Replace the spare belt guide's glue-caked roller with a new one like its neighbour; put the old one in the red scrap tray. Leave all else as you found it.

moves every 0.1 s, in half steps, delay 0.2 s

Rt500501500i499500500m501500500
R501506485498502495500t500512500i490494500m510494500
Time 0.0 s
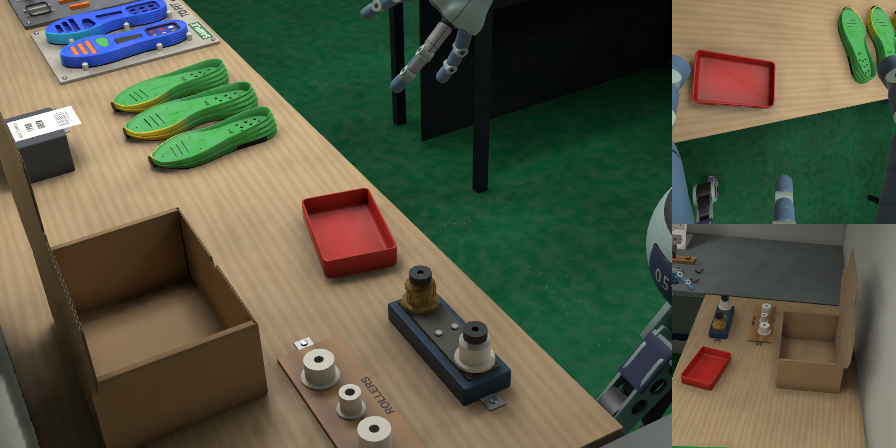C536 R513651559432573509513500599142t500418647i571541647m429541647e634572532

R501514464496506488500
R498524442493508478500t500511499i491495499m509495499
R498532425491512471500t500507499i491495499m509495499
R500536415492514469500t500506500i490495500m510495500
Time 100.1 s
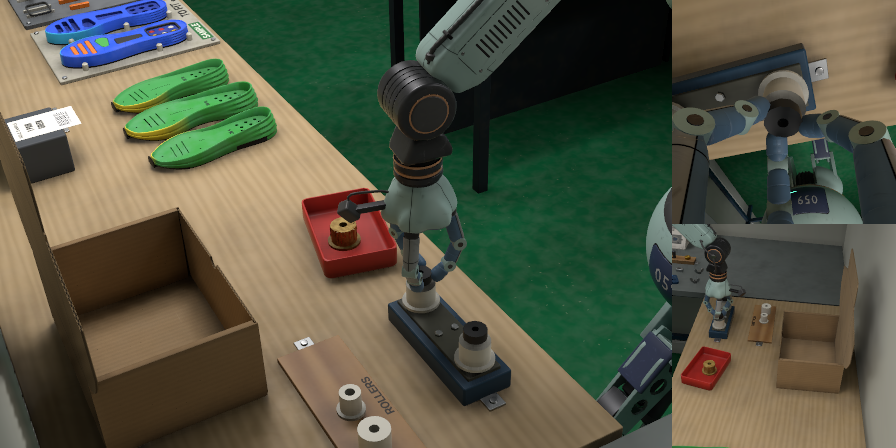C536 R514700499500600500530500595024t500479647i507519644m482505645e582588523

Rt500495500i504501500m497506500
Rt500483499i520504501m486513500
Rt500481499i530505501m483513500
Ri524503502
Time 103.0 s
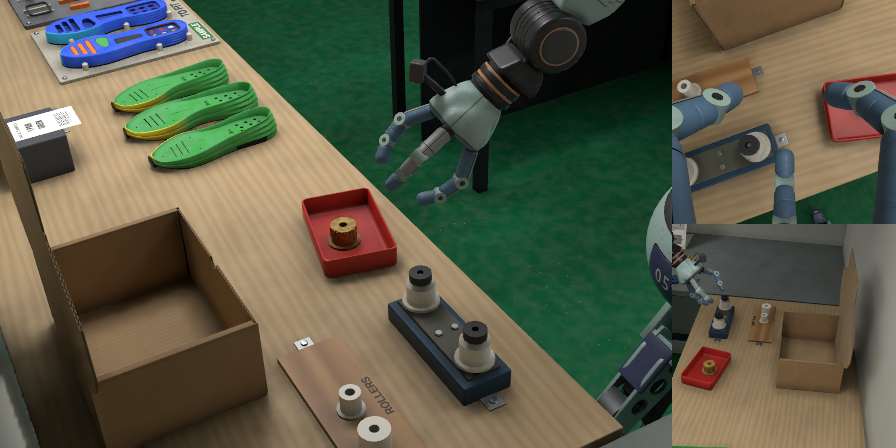C536 R509672513427567485522544587070t500457647i537521646m463522646e619573537

hold
hold
R500502500
hold
R500502500
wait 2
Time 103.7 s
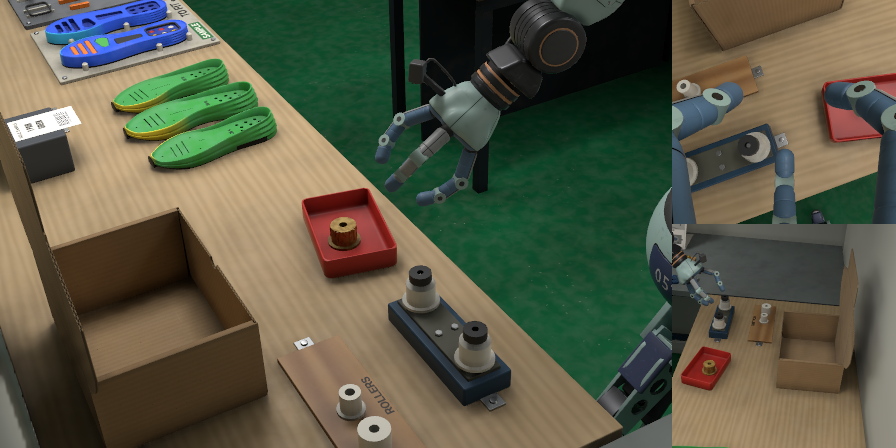C536 R509672513427567485522544587070t500457647i537521646m463522646e619573537

hold
hold
hold
hold
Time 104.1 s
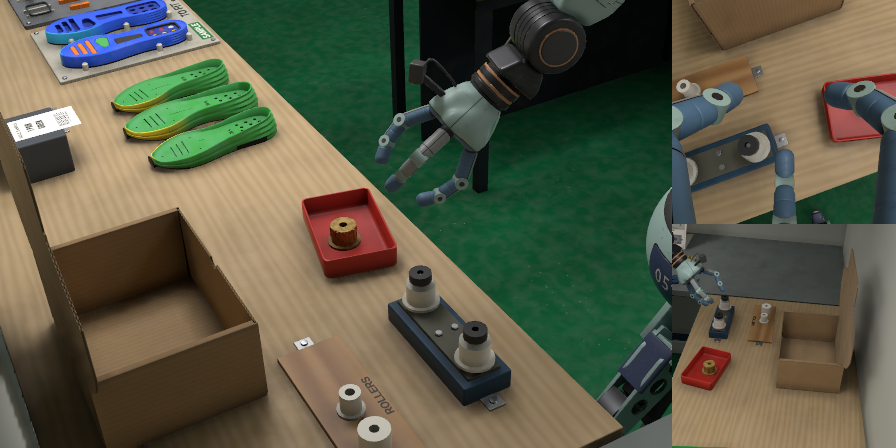C536 R509672513427567485522544587070t500457647i537521646m463522646e619573537

hold
hold
hold
hold
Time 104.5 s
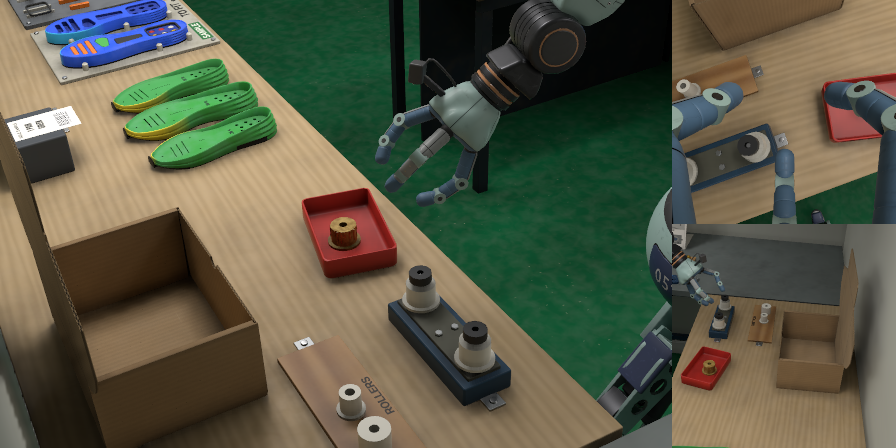C536 R509672513427567485522544587070t500457647i537521646m463522646e619573537

done
